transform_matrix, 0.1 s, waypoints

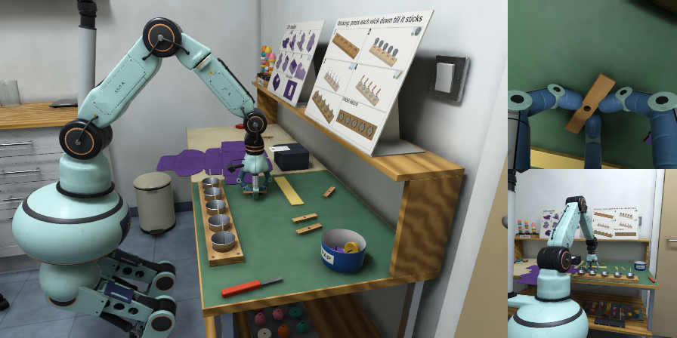R 463 -69 -1, -1 0 -100, 16 99 0, 18, tips 0 -20 132, 13 8 131, -13 8 132. Base. Camera 249 -1064 503, 19 91 -38, 98 -21 -1
matrix: -0.987 0.162 -0.008 0.463 0.162 0.987 0.002 -0.069 0.008 0.001 -1.000 -0.001; gripper: 0.018; thumb: 0.000 -0.020 0.132; index: 0.013 0.008 0.131; middle: -0.013 0.008 0.132
base: 0.000 0.000 0.000

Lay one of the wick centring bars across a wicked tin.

matrix: -0.987 0.162 -0.008 0.453 0.162 0.987 0.002 -0.070 0.008 0.001 -1.000 0.048; gripper: 0.002; thumb: 0.000 -0.017 0.131; index: 0.011 0.006 0.129; middle: -0.011 0.006 0.130
